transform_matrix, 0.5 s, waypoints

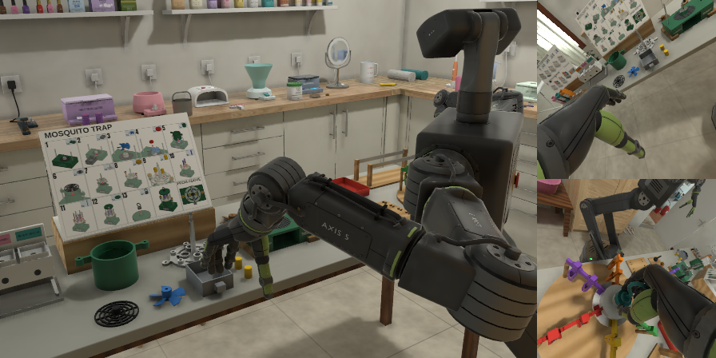R 173 -639 126, -1 0 -100, -14 99 1, 27, tips 14 27 124, 21 69 125, 4 68 125, -12 64 121, -27 66 109. L 287 450 220, 0 0 -100, -94 35 0, 96, tips 15 12 123, 21 -106 124, 4 -106 125, -13 -107 122, -28 -104 102. Base. Camera -113 1055 646, 47 -82 -33, -87 -49 -2
right matrix: -0.990 -0.143 -0.008 0.173 -0.143 0.990 0.005 -0.639 0.007 0.006 -1.000 0.126; gripper: 0.027; thumb: 0.014 0.027 0.124; index: 0.021 0.069 0.125; middle: 0.004 0.068 0.125; ring: -0.012 0.064 0.121; little: -0.027 0.066 0.109
left matrix: -0.345 -0.938 -0.001 0.287 -0.938 0.345 -0.003 0.450 0.003 0.000 -1.000 0.220; gripper: 0.096; thumb: 0.015 0.012 0.123; index: 0.021 -0.106 0.124; middle: 0.004 -0.106 0.125; ring: -0.013 -0.107 0.122; little: -0.028 -0.104 0.102
base: 0.000 0.000 0.000

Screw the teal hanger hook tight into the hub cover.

right matrix: -0.776 0.630 -0.010 0.172 0.630 0.776 0.001 -0.637 0.008 -0.006 -1.000 0.125; gripper: 0.012; thumb: 0.019 0.056 0.113; index: 0.020 0.050 0.120; middle: 0.004 0.061 0.122
left matrix: -0.345 -0.938 -0.002 0.287 -0.938 0.345 -0.004 0.451 0.004 0.000 -1.000 0.220
